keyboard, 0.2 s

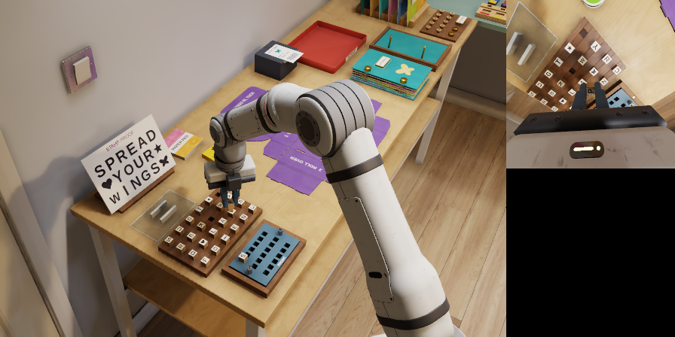R -37 904 859, -1 100 0, 96 0 29, 15. Base. Camera 993, 1 68 73, 100 -2 0

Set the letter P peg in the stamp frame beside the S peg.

> d19 s45 e20 x15
